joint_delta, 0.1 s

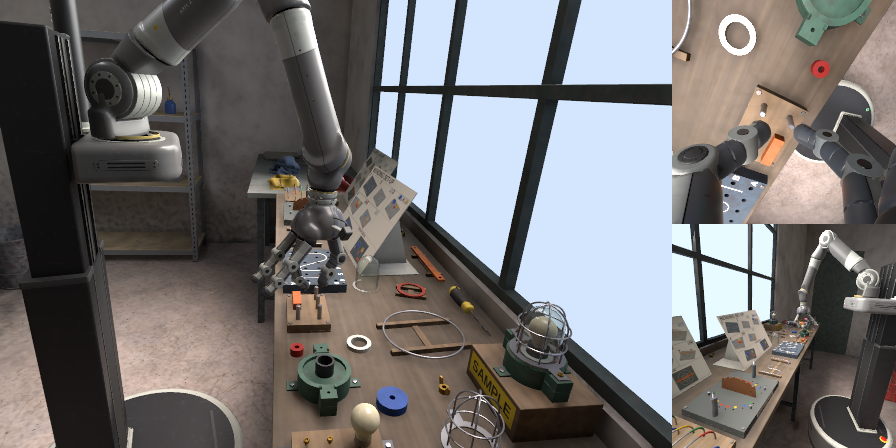R joints 30 42 -7 117 -1 27 122, 417 -277 134, -7 -1 -100, -98 -19 7, 23, tips 0 -26 176, 30 121 160, 0 20 178, -30 121 160. Torso joints 919. Base. Camera 149 -1012 531, 37 87 -32, 93 -37 6

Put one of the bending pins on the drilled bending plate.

R486525512481482489472486t500507497i500501499m500488495r500501499
